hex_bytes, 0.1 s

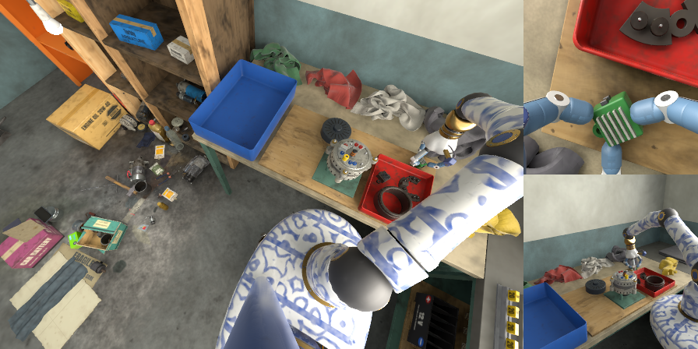R 613 683 352, 6 98 -20, -74 18 65, 36, tips 0 -25 134, 23 13 132, -22 14 133. Base. Camera 711, 0 92 40, 100 0 0

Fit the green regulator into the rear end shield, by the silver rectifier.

8077F37B0800800800DAF800800800800800800800800800800800800
